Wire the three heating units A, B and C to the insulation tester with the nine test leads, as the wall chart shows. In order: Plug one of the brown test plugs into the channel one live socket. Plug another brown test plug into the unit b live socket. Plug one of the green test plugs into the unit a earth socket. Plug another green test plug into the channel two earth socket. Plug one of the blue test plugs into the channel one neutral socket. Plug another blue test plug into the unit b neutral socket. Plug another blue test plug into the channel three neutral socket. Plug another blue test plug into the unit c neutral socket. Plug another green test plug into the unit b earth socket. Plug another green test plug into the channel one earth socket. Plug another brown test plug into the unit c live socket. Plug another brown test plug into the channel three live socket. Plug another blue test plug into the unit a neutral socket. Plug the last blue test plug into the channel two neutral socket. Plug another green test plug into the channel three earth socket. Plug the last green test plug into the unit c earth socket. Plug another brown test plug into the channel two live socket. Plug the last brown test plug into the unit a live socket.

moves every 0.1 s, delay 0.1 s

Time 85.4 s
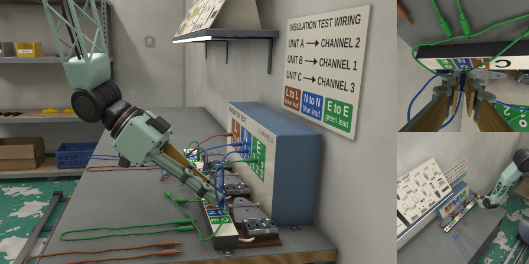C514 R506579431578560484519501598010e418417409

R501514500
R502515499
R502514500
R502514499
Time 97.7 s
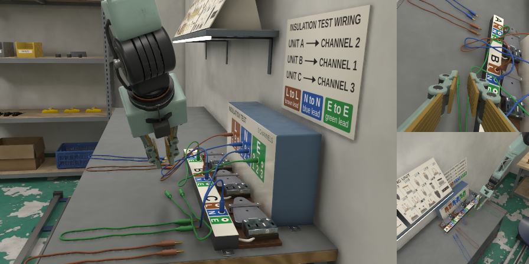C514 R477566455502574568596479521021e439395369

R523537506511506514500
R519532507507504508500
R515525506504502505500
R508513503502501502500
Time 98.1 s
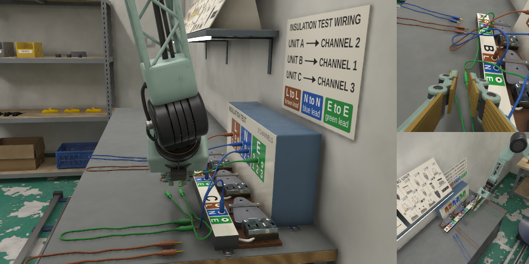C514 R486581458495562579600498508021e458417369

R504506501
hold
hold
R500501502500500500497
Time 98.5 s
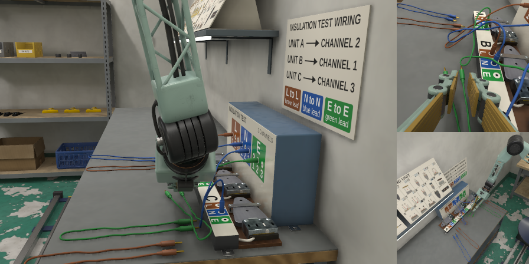C514 R488584458494560580600500507021e461422370

R499502509500499500500
R499505516500498500500
R499510520499497500500
R500514519
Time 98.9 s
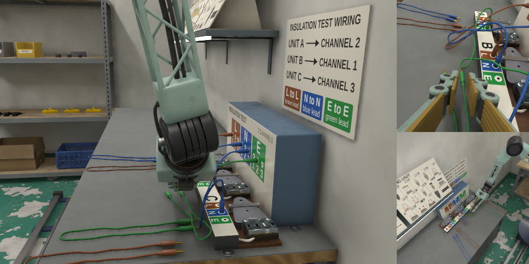C514 R488585462493560580600500509018e461424372

R500514513500499499500
R499512505
R500506501
R500502500
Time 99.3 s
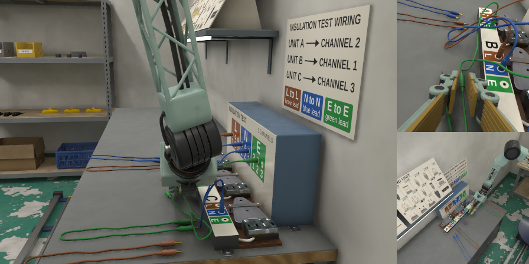C514 R488591468491561579599500511018e461429377

hold
R500501500500500500482
hold
hold
hold
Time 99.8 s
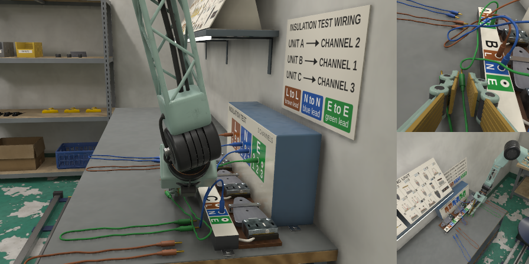C514 R488591468491560579599500511017e462430377

hold
hold
hold
hold
R496494494
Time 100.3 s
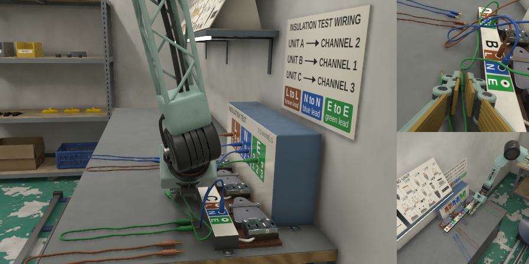C514 R488592468491560579599500511010e462430377

R491486489499500500500
R488472487495497497500
R486463489490492493500
R487456495485489489500
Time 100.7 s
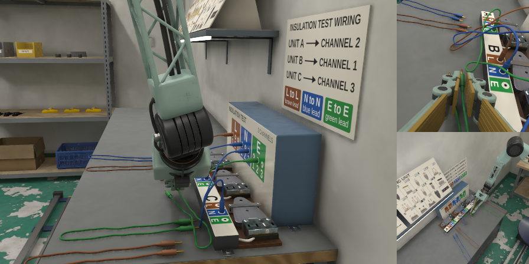C514 R484583463492563577599497513010e458422374

R490456500482488486500
R491462503482488485500
R493470503484488486500
R493478503487488487500
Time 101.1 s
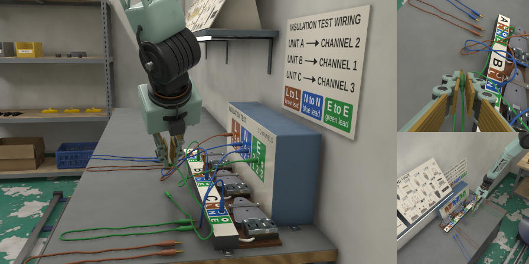C514 R479566463495580559593482533010e440399373

R492485502488487489500
R491490501489487490500
R492497501489486491500
R492499502489486492500
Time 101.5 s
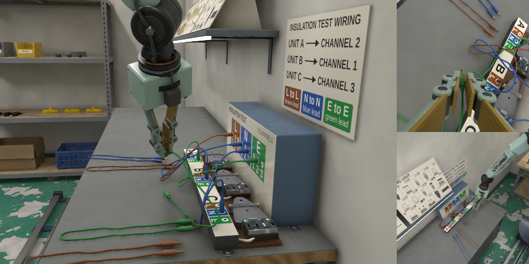C514 R476560463498590544581475554010e428390375

R492500502488487494500
R492502501488487495500
R493504501488487494500
R494504501487487493500
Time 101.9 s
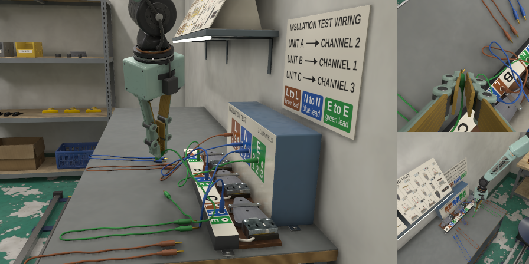C514 R472561464499596528565479573010e422390381

R494504501486488492500
R497503502486488491500
R501501502490489487500
R506499501495490484500
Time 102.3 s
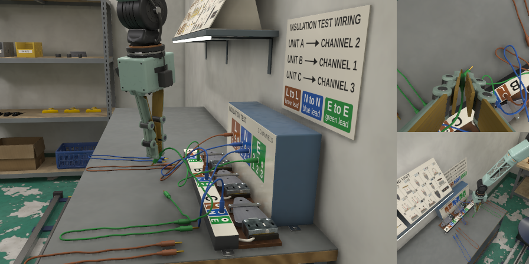C514 R471562464507599510548488587010e416393388

R507497500498489483500
R509496501498489484500
R510495502496489485500
R511495502496489486500
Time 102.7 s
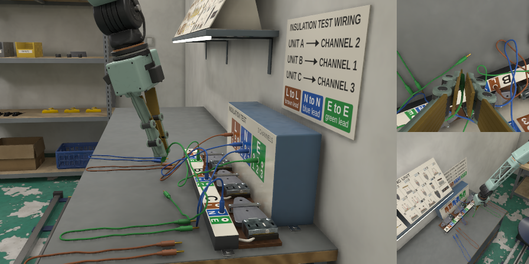C514 R474561464528596510529482594010e409391391

R512495502496489486500
R513495500496489486500
R513495501496489487500
R514496501496489487500
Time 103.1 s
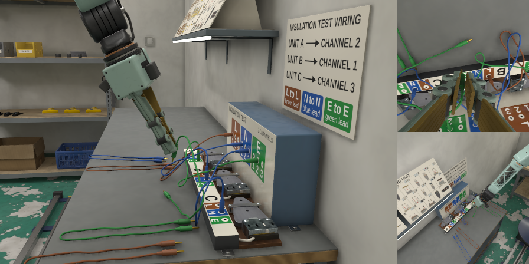C514 R480559465544589511509484598010e405390393

R515498501497489488500
R516499501498489488500
R518508500498491490500
R521521501499494494500
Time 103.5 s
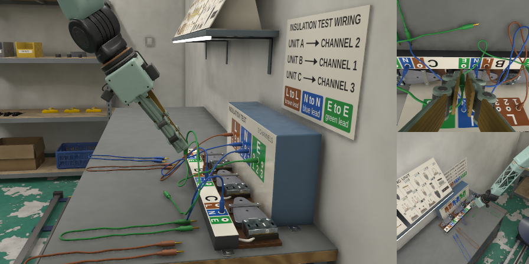C514 R486558465556581515490488599010e404391395

R523532502
R521533502
R516528504
R512522506
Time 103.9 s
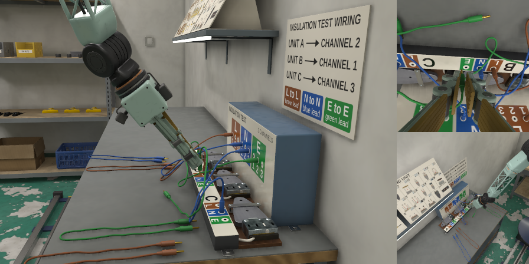C514 R496571466558580516487489599010e412401400

R511514508
R511506510
R509500508
hold
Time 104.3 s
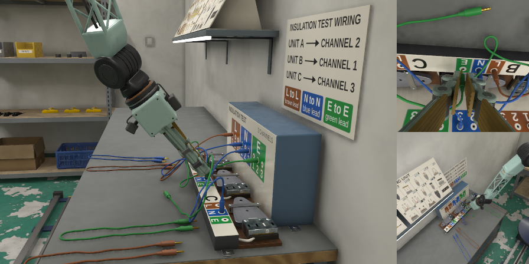C514 R501576470558580516487489599010e416409404

R501499501
hold
R500500500500500499500
hold
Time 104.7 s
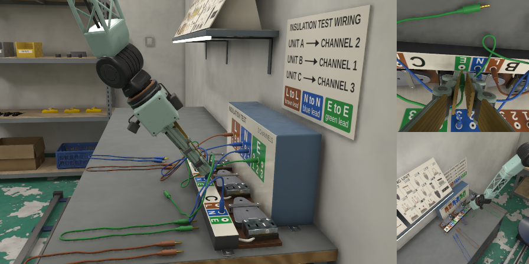C514 R501576471558579517487489598010e417409403

hold
R499502501
R499504501501499499500
R500507500
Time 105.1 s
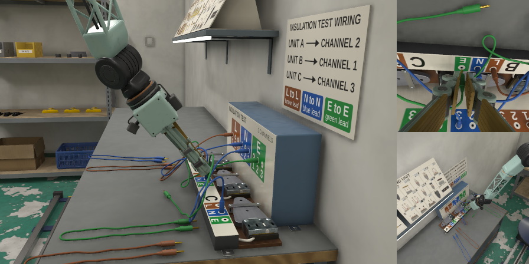C514 R501576471559579517486489598010e417409404

R500509500
R500510500
R500511500
R501514501500500501500
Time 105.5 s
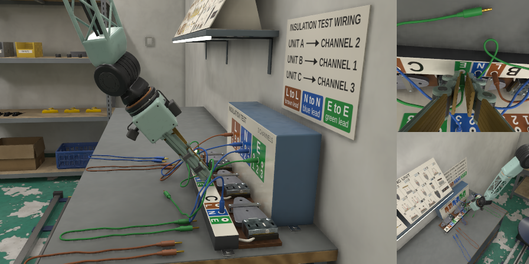C514 R501580471560578518486488598010e417412405

R501515501
R502515501
R502514501
hold
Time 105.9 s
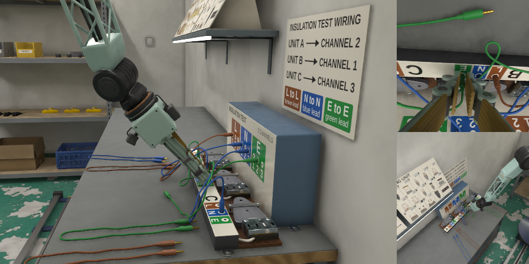C514 R501582471561577518486488598011e418414407

R501509501
R500502500
R499499500
R500499500
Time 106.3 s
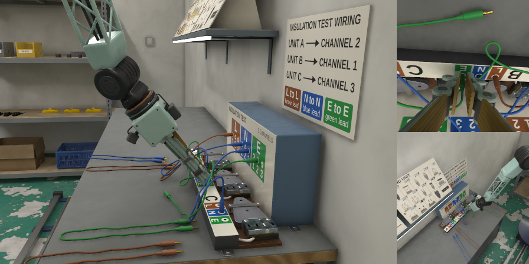C514 R501581471559578518486489598011e418413406

hold
hold
R500499501500501500510
hold
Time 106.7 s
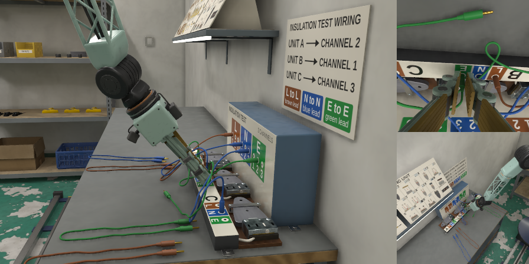C514 R501581471559579517486489598010e418413406

hold
hold
R498498499
R492492498
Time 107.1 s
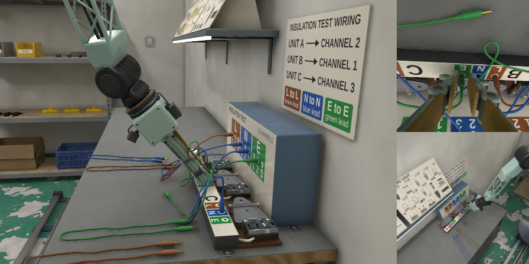C514 R501581471559579518486488598021e418413406

R484482497
R477471496
R473464495499501501500
R475467495500506504500
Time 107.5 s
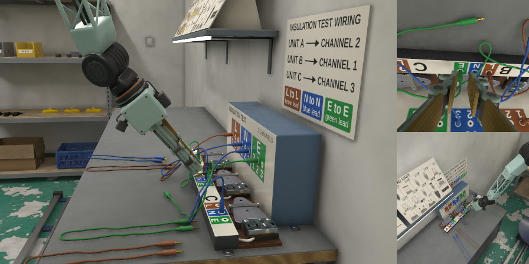C514 R493572469559578518486488598021e413406404

R478473496501510507500
R484484497502513510500
R490493497503514512500
R495500497504514512500
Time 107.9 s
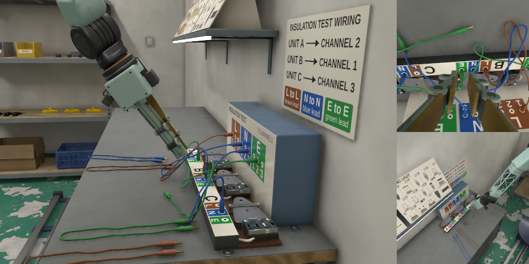C514 R484561468553584512502484599021e405395398

R496501497505514513500
R496499497506514513500
R497500496507514514500
R496500496508513514500
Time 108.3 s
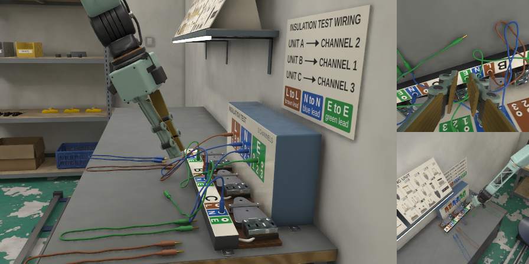C514 R482561466540591509527479594021e408394395

R497499495508513514500
R497499495508513514500
R497499495509513514500
R497499495510514514500
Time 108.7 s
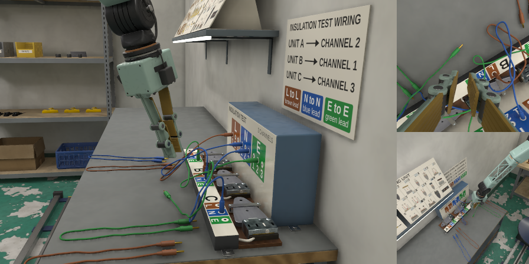C514 R481561465524596514549476583021e413392390

R497498495511514514500
R497499495511513514500
R497500494510513514500
R498501494510513515500
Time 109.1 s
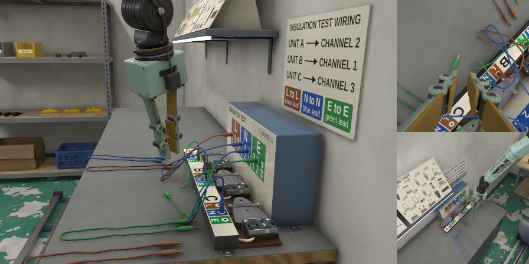C514 R479561462509596525570476567021e420391383

R498502494511513516500
R498503493511512516500
R498504493512512517500
R498506493512512518500
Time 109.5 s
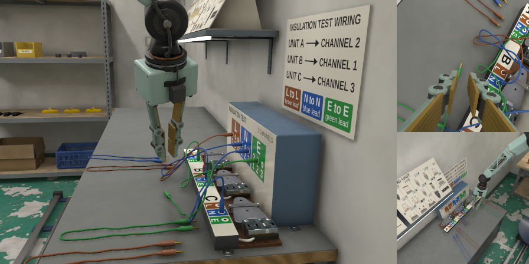C514 R478561460495592539586485548021e428391376

R499508493513512519500
R499512493516511520500
R501517493519511520500
R504524494519507517500
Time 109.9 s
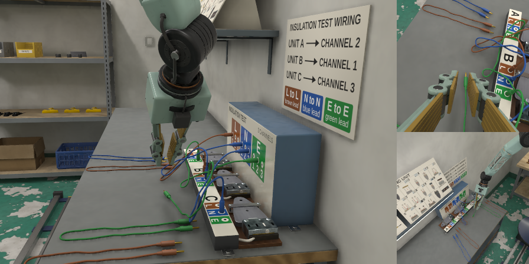C514 R478565457480579558595502530021e441398370

R509534497518499509500
R512541499515492501500
R511536500510490497500
R507524500506492496500
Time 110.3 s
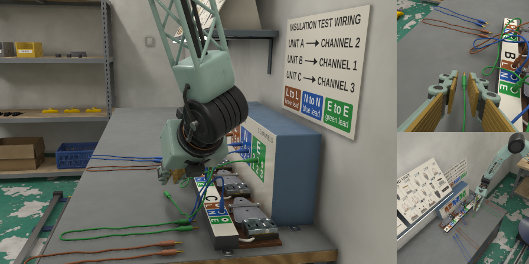C514 R482580456470562573594504535021e461419367

R503511500502496497500
R500504500
hold
hold
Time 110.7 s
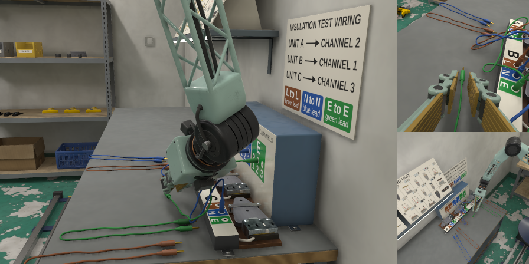C514 R483584457468560573591500540021e466427368

hold
R496501507
R493504515
R492510518
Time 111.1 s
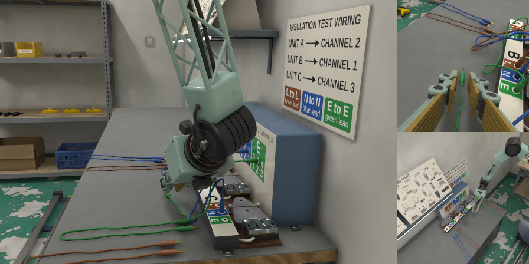C514 R482585459468560573592500540021e466427369

R494515515
R496515510
R499513504501500500479
R500507500
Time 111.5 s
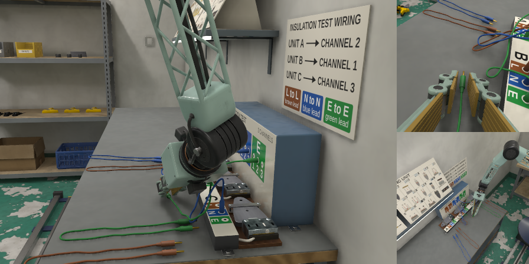C514 R479591464468561573591500541021e465432374

hold
hold
R500499500500500499500
R501491498
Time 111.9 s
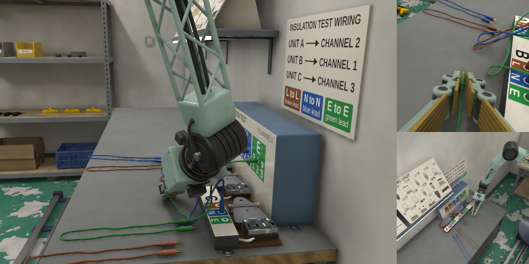C514 R479592464468560573591500540010e466434375

R502480494499497497500
R501469488495489487500
R499464484491480477500
R497465481488474470500
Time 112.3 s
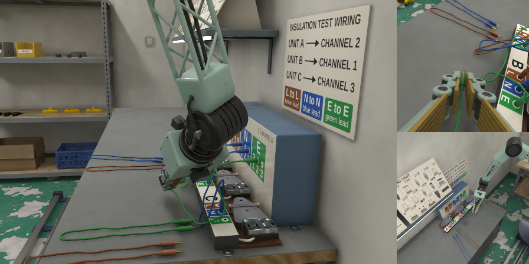C514 R480582460469566568586489550010e462425372

R497468479486470467500
R497471480486467466500
R499473480487465467500
R501478482488463469500
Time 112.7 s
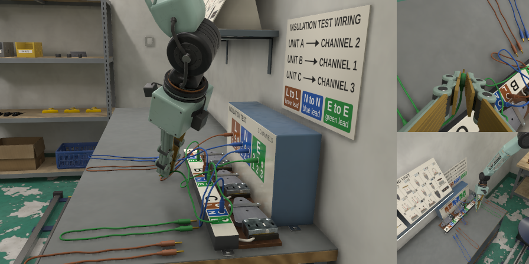C514 R479568451482588545543466584010e443400371

R502481483488461471500
R503485486488460475500
R505488488488459478500
R507492490487459480500
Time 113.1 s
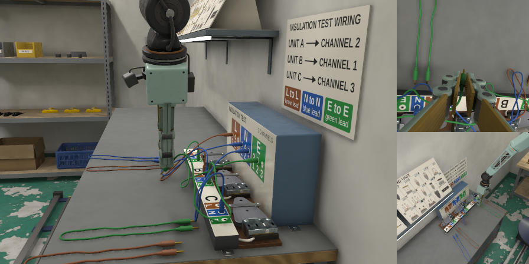C514 R480561444499597526475475594010e428388371

R507493491486459481500
R507494492485459482500
R508494492484458483500
R509493493484458483500
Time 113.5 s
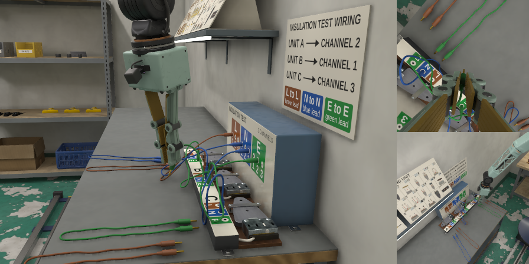C514 R483558440514598511421504562010e420384374

R509492496483459484500
R510493499482459485500
R511493503480458485500
R512493507478458484500
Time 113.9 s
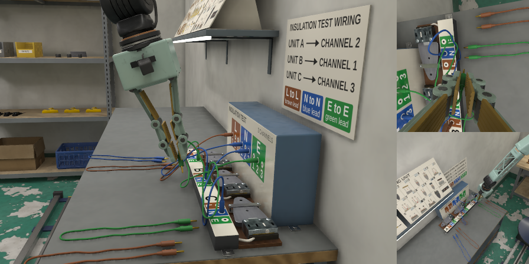C514 R487555438532595502405532499010e414383378

R512493512477458484500
R513494518476459483500
R514494522476460482500
R514495525476462482500
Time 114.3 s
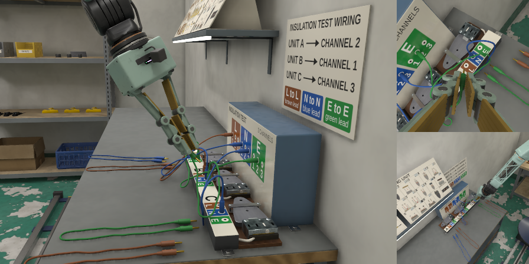C514 R492552443552585497435537433010e408385385

R514496527475463481500
R515498528475463481500
R516501528477465481500
R523508524482472484500
